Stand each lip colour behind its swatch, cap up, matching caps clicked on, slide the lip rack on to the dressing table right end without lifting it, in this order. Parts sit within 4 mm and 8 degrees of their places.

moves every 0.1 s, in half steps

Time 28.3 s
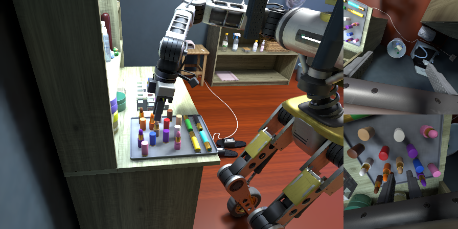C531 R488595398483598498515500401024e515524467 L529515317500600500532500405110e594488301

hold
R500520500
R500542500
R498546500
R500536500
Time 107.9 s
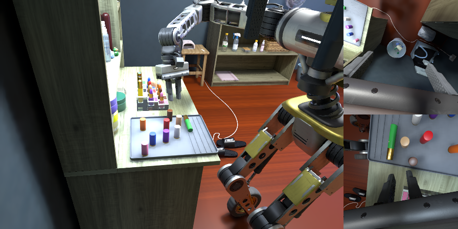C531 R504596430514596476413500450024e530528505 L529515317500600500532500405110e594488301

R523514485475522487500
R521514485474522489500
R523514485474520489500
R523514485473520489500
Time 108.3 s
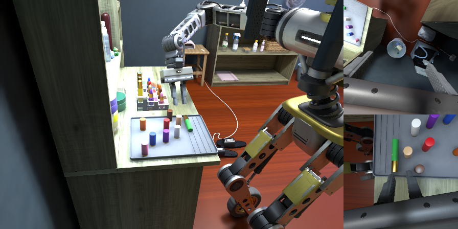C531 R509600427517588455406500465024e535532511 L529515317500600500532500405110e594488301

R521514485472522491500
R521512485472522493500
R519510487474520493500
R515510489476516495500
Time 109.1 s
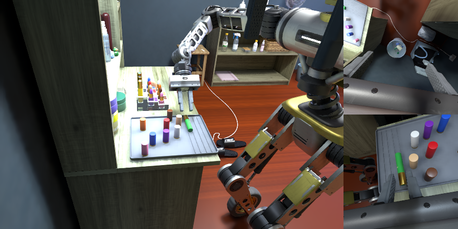C531 R514603423511571430401500485024e544537518 L529515317500600500532500405110e594488301

hold
hold
hold
R500504500
R502518496e492502494
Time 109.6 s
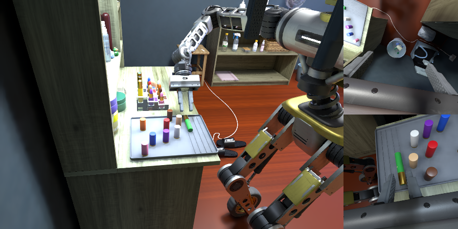C531 R514604423510571430401500486024e544537518 L529515317500600500532500405110e594488301

R504532494e486502489
R502532496
R500526500
R500516500
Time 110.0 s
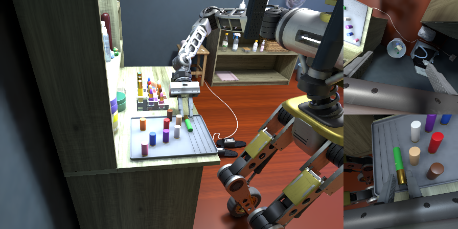C531 R515610422510571430401500486024e542538516 L529515317500600500532500405110e594488301

R500508500
hold
hold
R500500500500500500486
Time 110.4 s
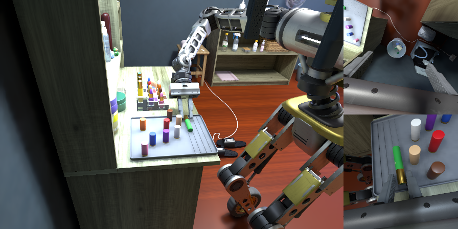C531 R515611422510571430401500486023e541538516 L529515317500600500532500405110e594488301

hold
hold
hold
R500500500500500500493
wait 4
R498476502500498500500
R496450506502496500500
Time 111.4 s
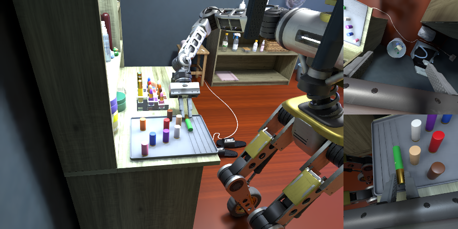C531 R515609422511571430401500485017e542538516 L529515317500600500532500405110e594488301

R489444516512490503500
R483450525522482505500
R479462529526478505500
R477470531528476507500
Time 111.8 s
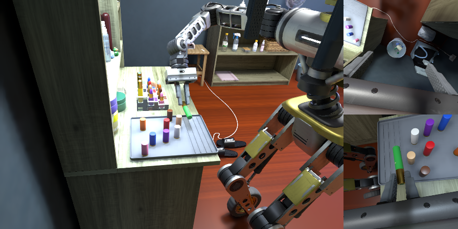C531 R512599426515578440403500476017e541533516 L529515317500600500532500405110e594488301

R474474533528476509500
R474474533526478509500
R474474535526478511500
R472472535525476513500
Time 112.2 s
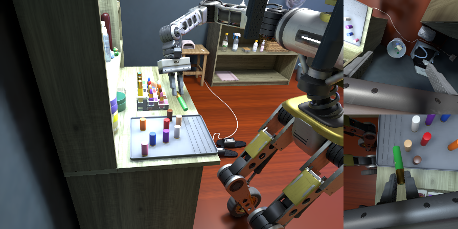C531 R506592435518591463410500457017e538530513 L529515317500600500532500405110e594488301

R472472533525476513500
R472472533525476513500
R472472533523478515500e489474485
R470472533521478517500
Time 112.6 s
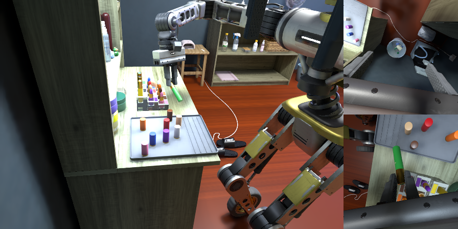C531 R500586442512598483419500441017e535525510 L529515317500600500532500405110e594488301

R468472533521476519500
R470472533521476519500
R471470531521478519500
R469470531519478519500
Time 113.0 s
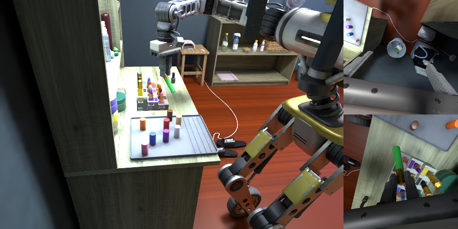C531 R493579449500600500431500428017e534521509 L529515317500600500532500405110e594488301

R467470530519476521500
R469468531519476523500
R469468531517478523500
R467468530515478523500
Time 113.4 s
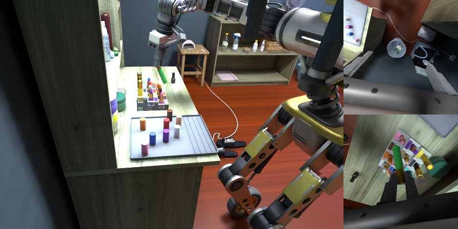C531 R486572456482598512445500417017e535519510 L529515317500600500532500405110e594488301

R467468528513476525500
R469468529513476525500
R469468529513478527500
R467466526511478527500
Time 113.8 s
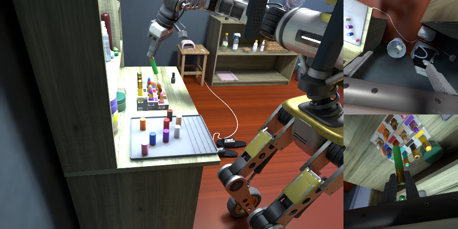C531 R478565463461591517461500408017e539520514 L529515317500600500532500405110e594488301

R467466526509476526500
R467466524509476526500
R467466524509478526500
R469472525507478526500
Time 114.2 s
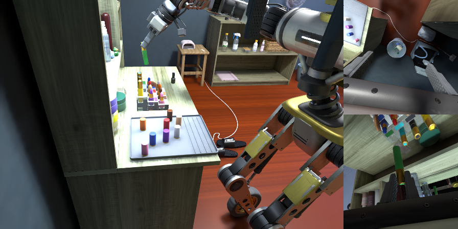C531 R472558467443581514476500403017e545522519 L529515317500600500532500405110e594488301

R473500521503482522500
R479532515501486518500
R490556508502492510500
R498566502
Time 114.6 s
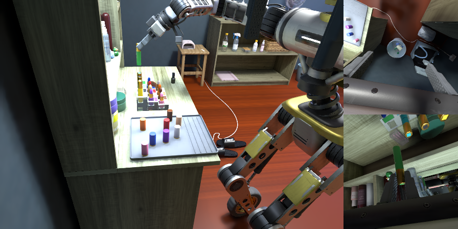C531 R466563472430571508489500401017e551526523 L529515317500600500532500405110e594488301

R500570498
R502568498
R502556500
R500540500
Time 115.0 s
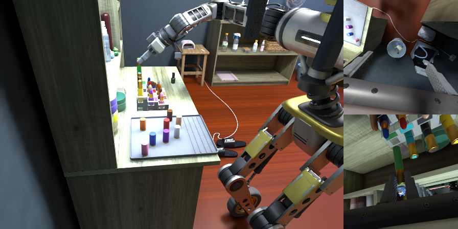C531 R467577471430571508488500401017e550529523 L529515317500600500532500405110e594488301

R500520500
hold
hold
R500500500
hold
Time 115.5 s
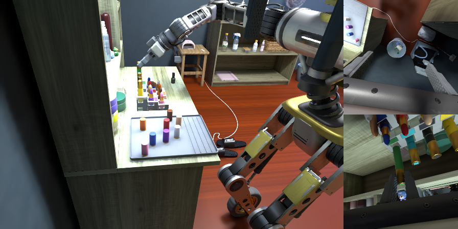C531 R467579471430571508488500401017e550529522 L529515317500600500532500405110e594488301

R500504500
R500510500
R500512500
R500510502
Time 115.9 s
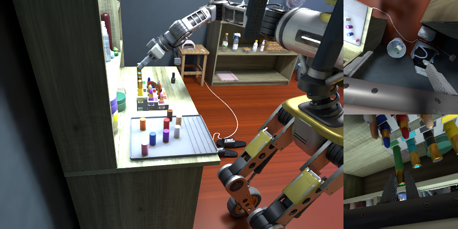C531 R467582471430571508489500401017e550529522 L529515317500600500532500405110e594488301

R500510502
R500512500e500494496
R500512500
R500510500
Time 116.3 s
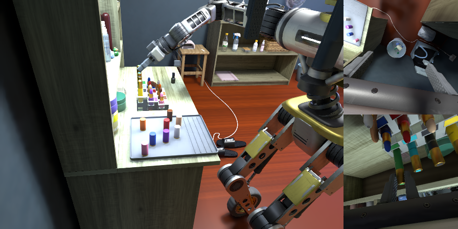C531 R466584472430571508488500401017e549529522 L529515317500600500532500405110e594488301

R502512500
R500510500
R500510500
R500512500
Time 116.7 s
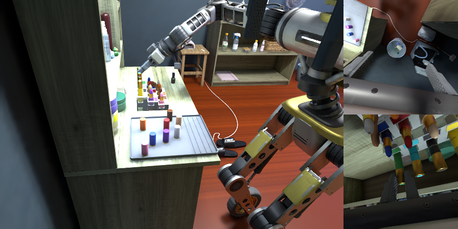C531 R467586472430571508488500401017e549529522 L529515317500600500532500405110e594488301

R500512500
R500510500
hold
hold
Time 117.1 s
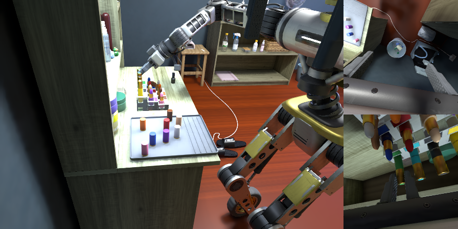C531 R467588472430571508488500401017e548529522 L529515317500600500532500405110e594488301

R500502498500500500510
R500502498500500500507
R500500500
R500480500
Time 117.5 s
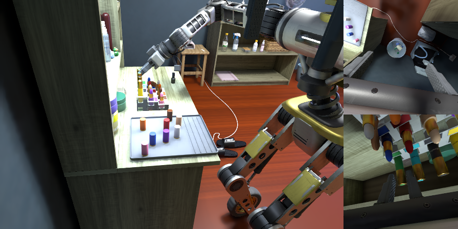C531 R467588472430571508488500401024e548529521 L529515317500600500532500405110e594488301

R500454500
R500430500
R500412500500500498504
R503420480498500494500
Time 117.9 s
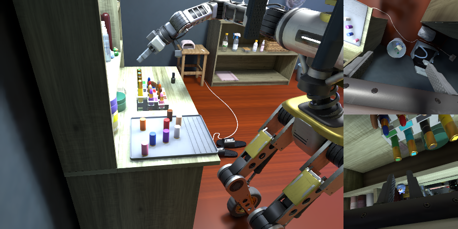C531 R467571471430571508488500401028e550528523 L529515317500600500532500405110e594488301

R510442452499500488500
R516478425499500480500e446468459
R518516407497500476500e433464441
R521536399497500474500
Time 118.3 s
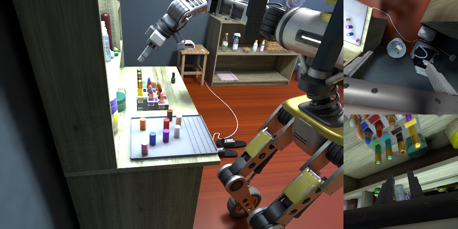C531 R470569454442581507489500401028e540521514 L529516317500600500532500405110e594488301

R523538399497500472500
R523536397495500472500
R523536397495500474500
R523538397497500474500
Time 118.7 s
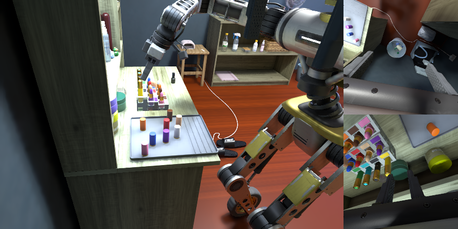C531 R476578431460592505488500401028e526518497 L529515317500600500532500405110e594488301

R523536397497500474500
R525536399495500472500
R523534399495500472500
R523534399497498474500
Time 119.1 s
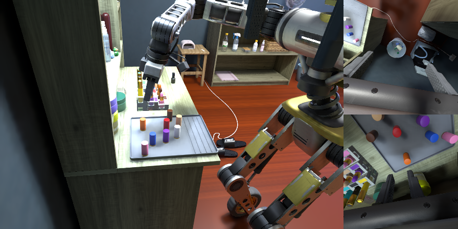C531 R481585408481598503488500401028e517521476 L529515317500600500532500405110e594488301

R523534397495498474500e483522403
R522540405495500476500e490524407
R520544417497500480500
R513544445499500486500
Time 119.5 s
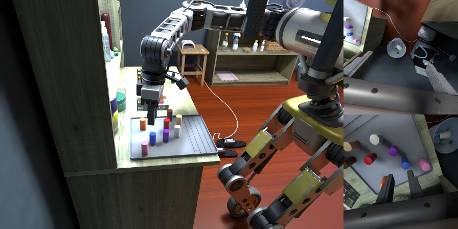C531 R486594388498600501489500401028e515527455 L529515317500600500532500405110e594488301

R505538474498500494500
R500526492
hold
hold
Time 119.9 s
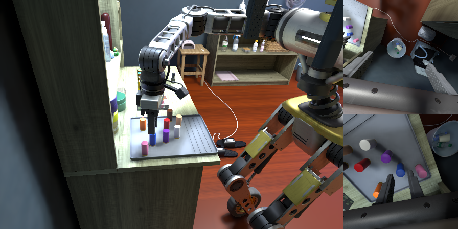C531 R486599386500600500489500401028e515531451 L529515317500600500532500405110e594488301

R500500502500500500500
hold
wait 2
R500500502
hold
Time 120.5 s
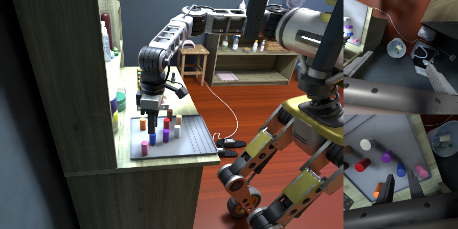C531 R486599387500600500489500401028e515531451 L529515317500600500532500405110e594488301

hold
R500520500
R500538500
R500540498
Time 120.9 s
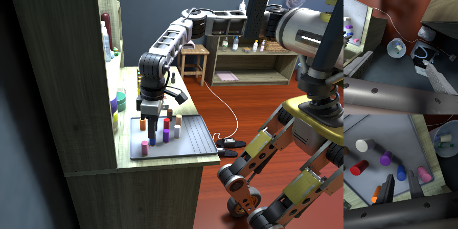C531 R486604387500600500489500401028e515533451 L529515317500600500532500405110e594488301

R500530498
R500520500
hold
R500502500
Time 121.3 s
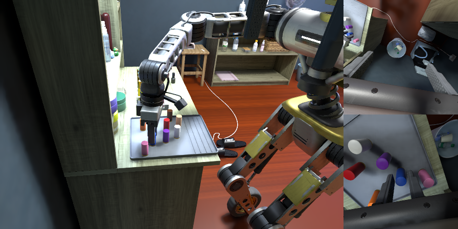C531 R486608387500600500489500401028e515535450 L529515317500600500532500405110e594488301

R500502500500500500481
hold
R500500500
hold
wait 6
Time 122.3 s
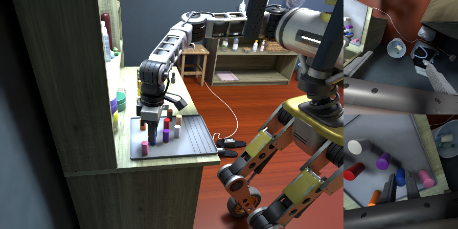C531 R486608387500600500489500401019e515536450 L529515317500600500532500405110e594488301

R500474500
R500446506
R497432530
R495434558
